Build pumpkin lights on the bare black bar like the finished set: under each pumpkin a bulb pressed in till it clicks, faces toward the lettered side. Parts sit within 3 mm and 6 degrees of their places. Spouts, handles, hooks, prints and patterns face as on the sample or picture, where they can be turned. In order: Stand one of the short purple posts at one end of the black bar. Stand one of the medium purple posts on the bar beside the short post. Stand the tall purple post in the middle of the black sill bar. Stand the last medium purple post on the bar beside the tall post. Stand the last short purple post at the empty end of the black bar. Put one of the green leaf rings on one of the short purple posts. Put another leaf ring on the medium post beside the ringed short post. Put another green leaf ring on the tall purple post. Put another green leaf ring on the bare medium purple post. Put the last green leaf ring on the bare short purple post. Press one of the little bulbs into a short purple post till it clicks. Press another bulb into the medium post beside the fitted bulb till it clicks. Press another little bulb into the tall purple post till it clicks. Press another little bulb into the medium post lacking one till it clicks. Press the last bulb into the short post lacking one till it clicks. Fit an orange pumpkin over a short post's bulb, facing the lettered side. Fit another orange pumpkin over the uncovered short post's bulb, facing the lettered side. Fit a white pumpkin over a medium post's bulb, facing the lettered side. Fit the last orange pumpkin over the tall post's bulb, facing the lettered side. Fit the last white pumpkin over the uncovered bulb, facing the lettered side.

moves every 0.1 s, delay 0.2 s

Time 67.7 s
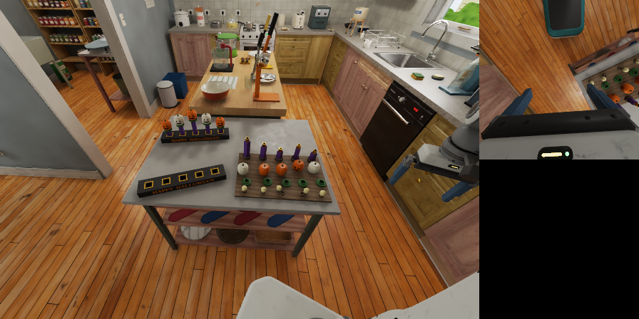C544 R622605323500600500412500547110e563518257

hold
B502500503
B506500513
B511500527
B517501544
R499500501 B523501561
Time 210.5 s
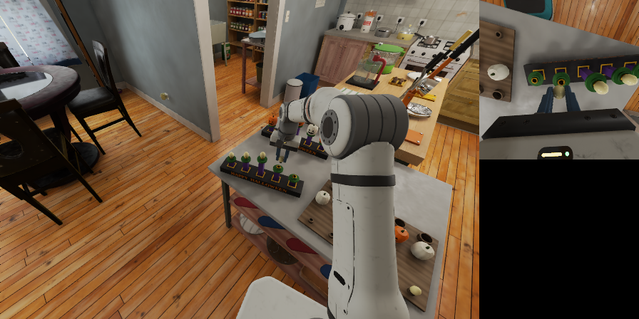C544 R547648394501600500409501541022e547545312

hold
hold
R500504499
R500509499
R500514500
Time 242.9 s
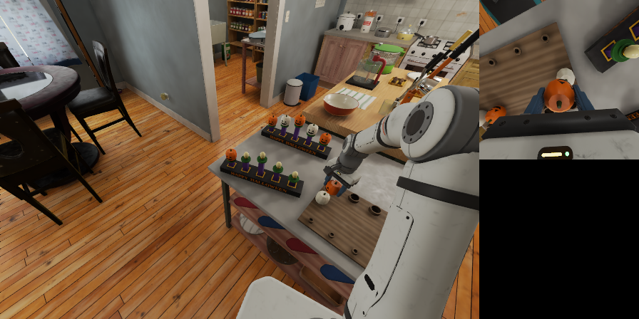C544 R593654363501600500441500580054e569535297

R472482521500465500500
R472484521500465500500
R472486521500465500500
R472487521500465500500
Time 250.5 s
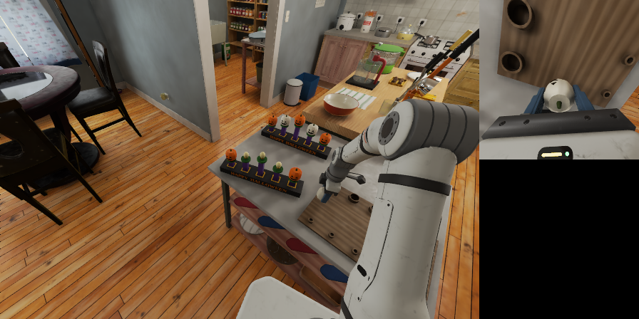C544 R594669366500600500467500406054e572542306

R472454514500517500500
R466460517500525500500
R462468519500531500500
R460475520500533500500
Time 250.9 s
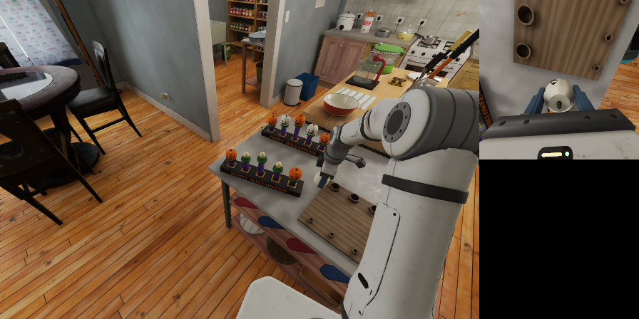C544 R583649372500600501447501415054e564535299

R460481521500535500500
R460486520500535501500
R459489520500535501500
R459491520500535501500
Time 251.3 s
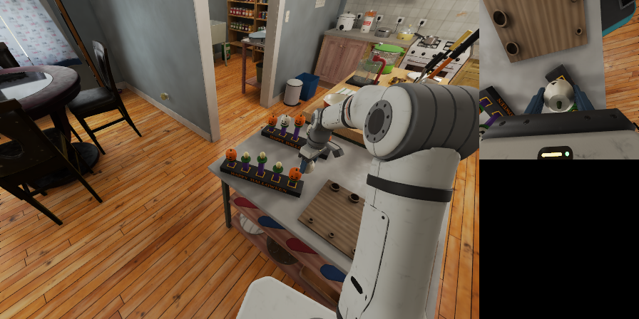C544 R567641380501600501414501450054e556535300

R459491521500535500500
R460491520500535500500
R460491520501535500500
R459491521501535501500
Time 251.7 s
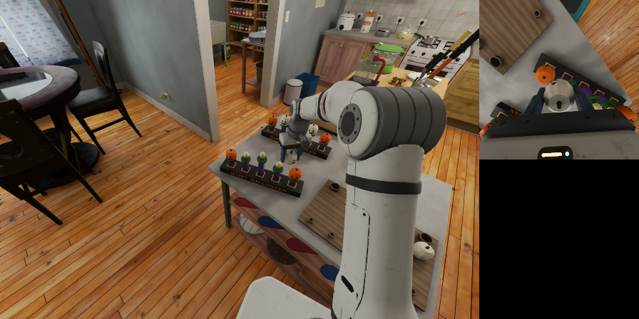C544 R550637389501600500400501496054e549538305

R459491521500535501500
R459492521500535501500
R459493520501535500500
R459495520501535500500
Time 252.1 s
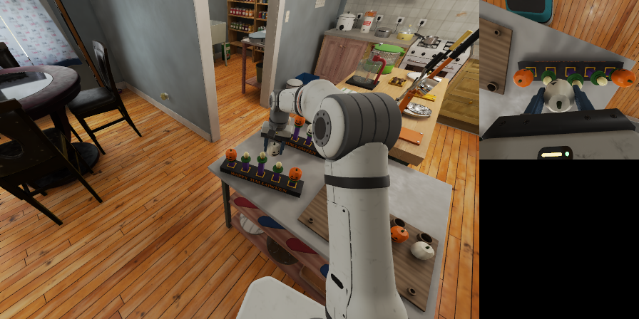C544 R534634398500600500410500544054e542543310

R459499521501534501500
R460506521500532501500
R465517518500522501500
R473526513500512500500
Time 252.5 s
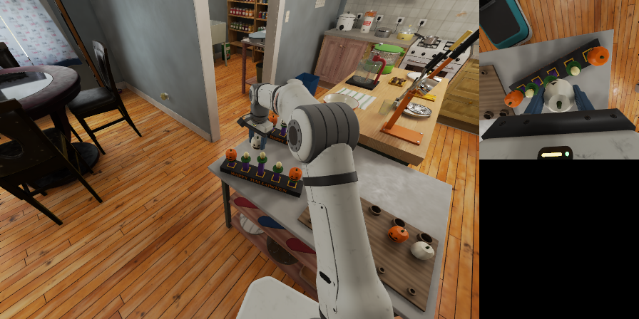C544 R517633406500600501441500581054e534552317

R486525507
R495518502
R500509500
hold
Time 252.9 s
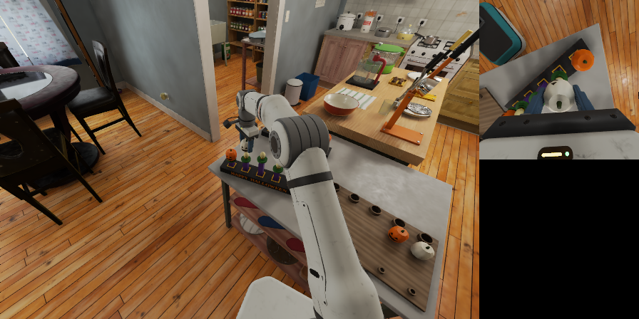C544 R510642410501600500450500587054e530560322

hold
hold
hold
hold
R500507500
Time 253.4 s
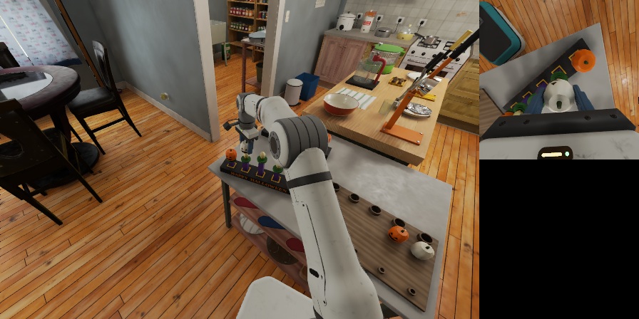C544 R510643410501600501450500586054e530560322

R500514500
R500522500
R500523500
R500522499
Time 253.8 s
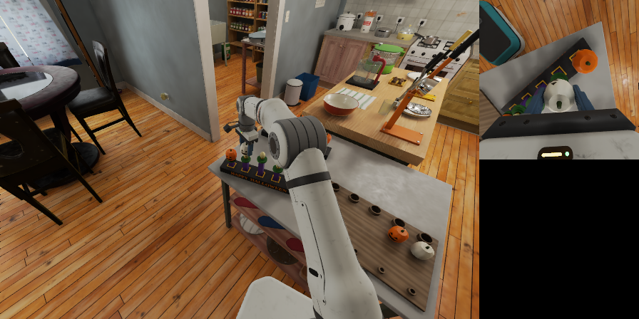C544 R510648410501600501450500586054e529562323

R500517499
R500510500
hold
hold
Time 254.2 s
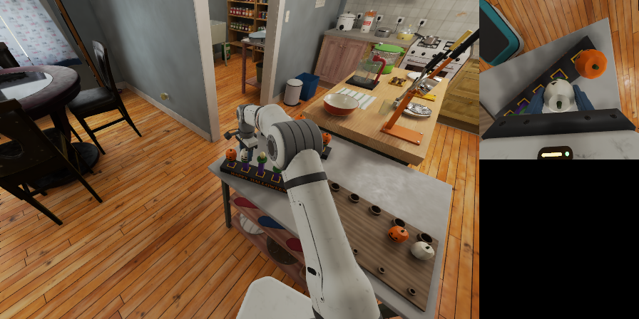C544 R510655410501600501450500586054e529564325

R500501500500500500510
hold
hold
hold
hold
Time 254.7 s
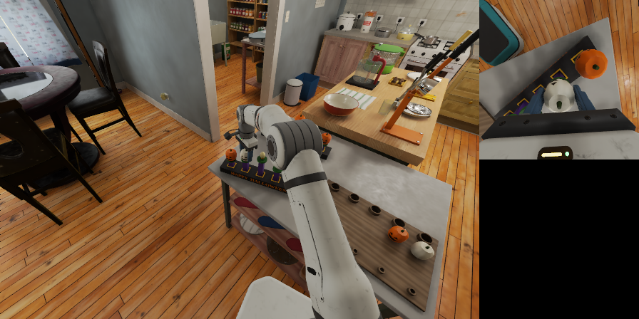C544 R510656410501600500450500586064e529564325

hold
R500495500
R500488500
R501476500
R502463499
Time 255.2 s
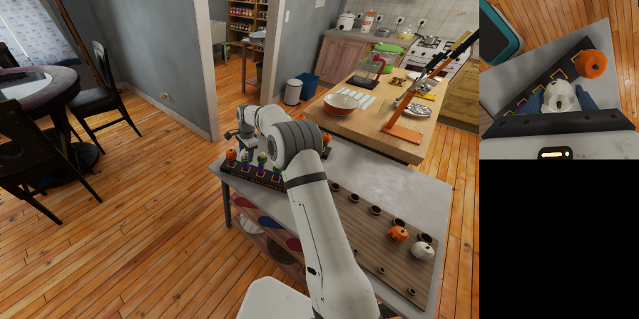C544 R510653410501600501450500586064e529563324

R511460493500500500504
R526465484500498500500
R540477476500496500500
R547488473500493500500
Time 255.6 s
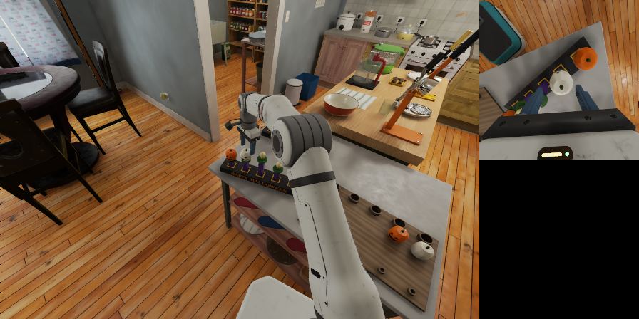C544 R517638406501600501448499585064e532555319

R548497471500490500500
R549502471499489500500
R550505470499489500500
R550506471500488499500
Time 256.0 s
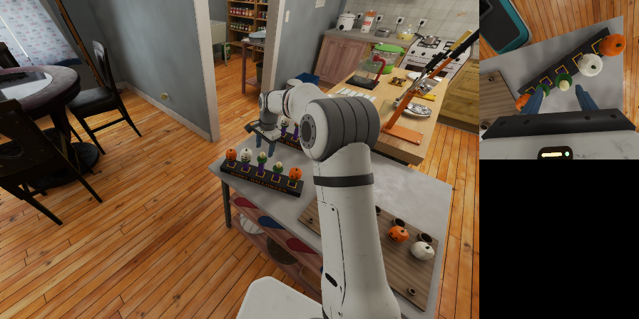C544 R537637394500600501437499578068e542542309

R549507471500488499500
R548507471500489500500
R549507471499489500500
R549506471499488499500
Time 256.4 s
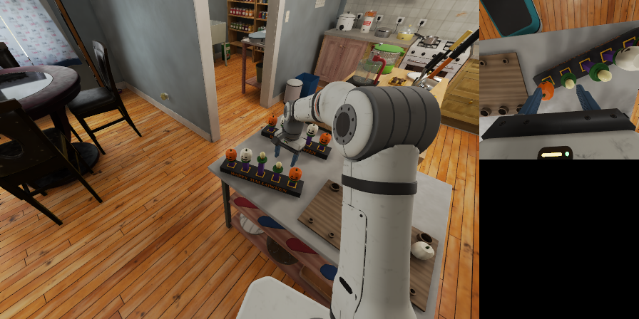C544 R556640382500600501425499566068e551536301

R549507471500488499500
R549507471500489500500
R550507471500489500500
R549507471499489499500
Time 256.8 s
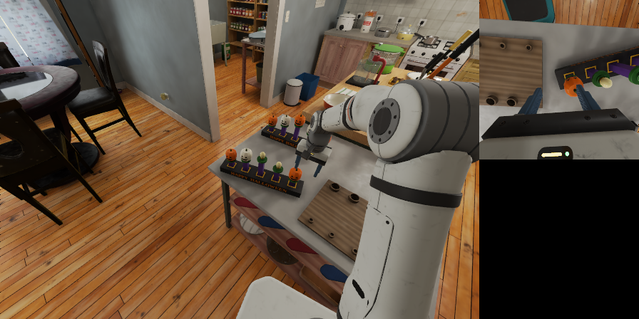C544 R574643371500600501416499555068e559532295

R548507471499488499500
R549507471500488499500
R549507471500489500500
R549507471500489500500
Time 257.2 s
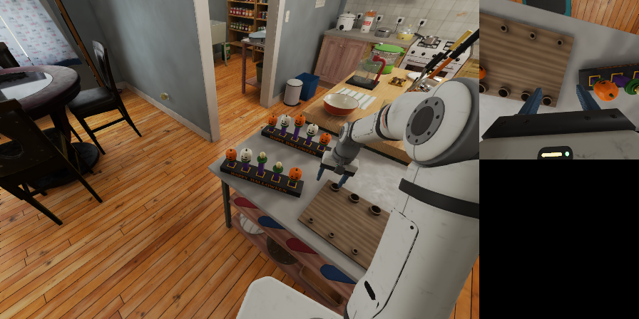C544 R594646359500600501408500540068e568530290

R549507472499488499500
R549507471499488499500
R549507471500489499500
R549507471500489500500
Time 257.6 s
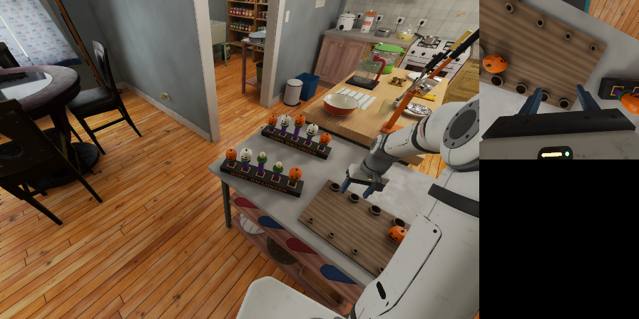C544 R614649347500600500403500524068e577530286

R549508471500488500500
R549509472499488499500
R548512472499490499500
R547515472500491499500
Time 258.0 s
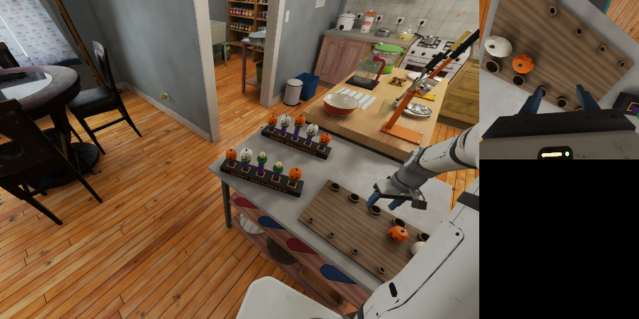C544 R634652335500600501400500508068e587532283

R542521475500494500500
R533528480500497500500
R521529488
R509523495500499499500
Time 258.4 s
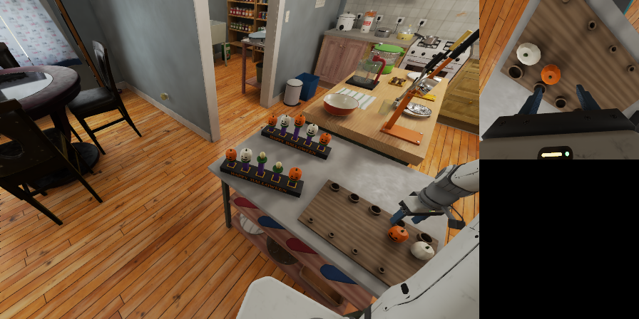C544 R651660325499600501400499499068e598538282

R502514499
hold
hold
hold
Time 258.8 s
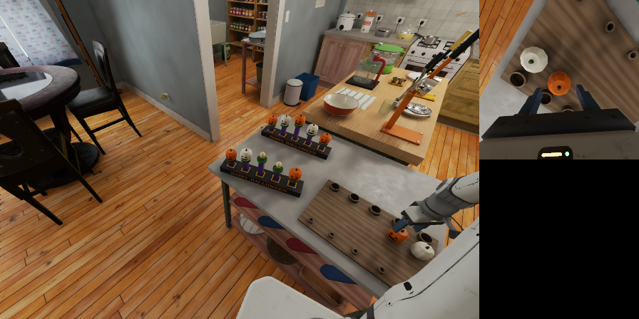C544 R653667323500600501400500498068e602542283

R500507500
R500515500
R500525500
R500528500
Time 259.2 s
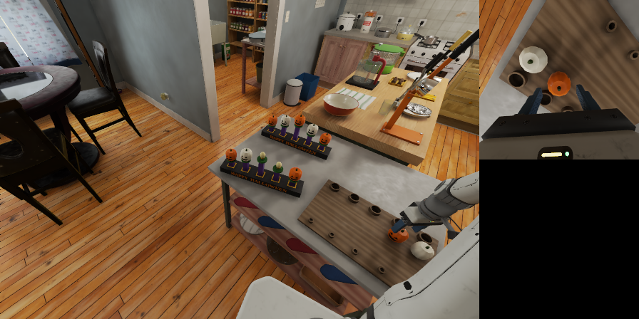C544 R653670323500600500400500498068e604543284

R499525499
R500517500
R500508500
R500503500
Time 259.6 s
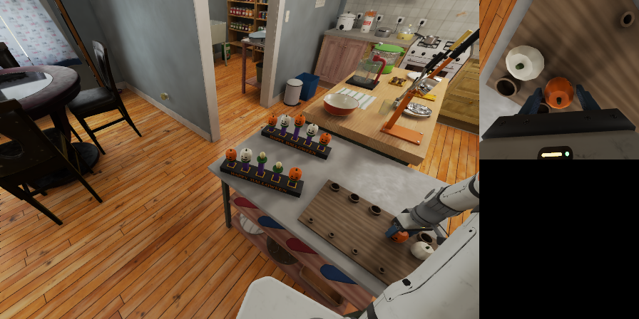C544 R653680323500600500400500498068e607548287

hold
R500500499500500500497
hold
hold
R500499500500500500497
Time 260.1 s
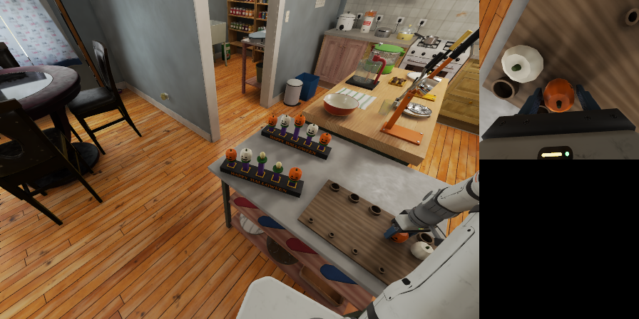C544 R653681323500600500400500498066e608549288

hold
R500499500500500500497
hold
R499500500500500500497
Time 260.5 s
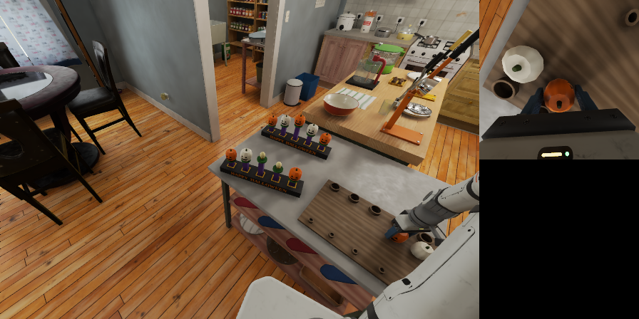C544 R653681323500600500400500498059e608549288

hold
R500500500500500500497
hold
R500500500500500500497
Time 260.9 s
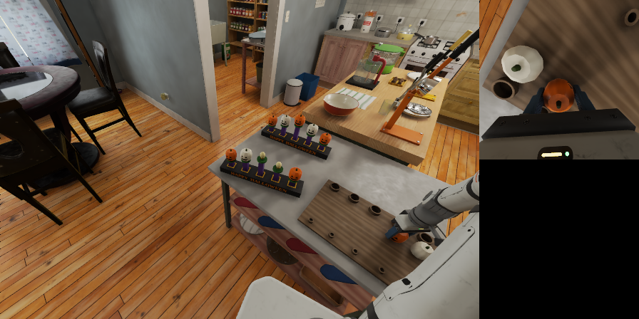C544 R653681323500600500400500498054e608549288

hold
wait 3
R498493501
R494484504
R483475511500499500500
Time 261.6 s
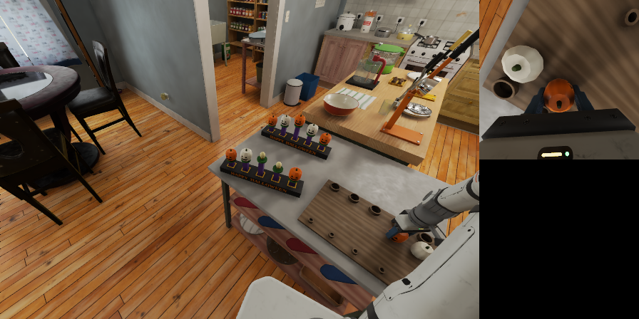C544 R653680323500600500400500498053e607548287

R471471518500498500500
R461472523500495500500
R457474526500493500500
R455477527500491500500
